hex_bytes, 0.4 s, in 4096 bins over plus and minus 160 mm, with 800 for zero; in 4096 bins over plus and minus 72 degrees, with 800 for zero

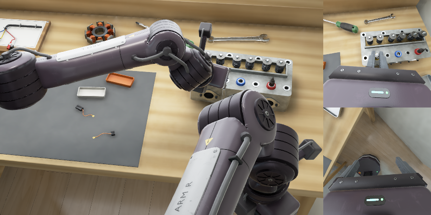R 121 710 302, 0 100 0, 60 0 -80, 110. L 83 791 706, 27 74 62, 92 0 -39, 11. Camera 875, -4 79 61, 100 4 0

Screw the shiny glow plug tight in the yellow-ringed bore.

8027FC7FF8008008000007F87ED7F86797FC9B1FFF
